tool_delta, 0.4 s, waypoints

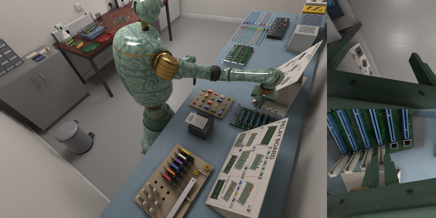R 428 779 602, -1 100 0, -83 -1 55, 11. L 96 991 1122, 0 100 0, -43 0 90, 110. Base. Camera 1697, -12 77 63, 99 15 0

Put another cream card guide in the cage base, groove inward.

R500500503500500500495 B500500500
